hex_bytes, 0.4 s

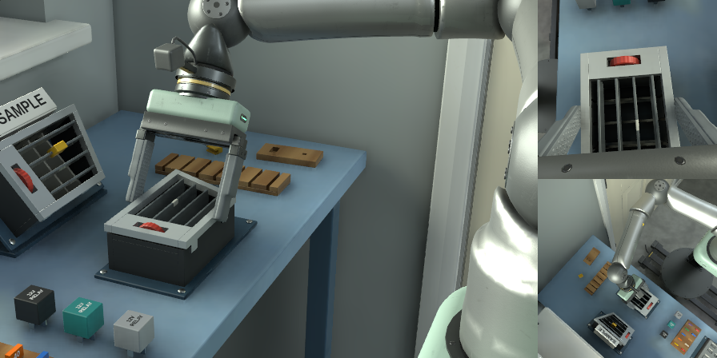R -95 423 883, -20 84 -50, -93 0 38, 99. Base. Camera 487, 1 41 91, 100 -2 0

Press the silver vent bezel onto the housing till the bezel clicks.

7D07FA8718067DB80130E800800800
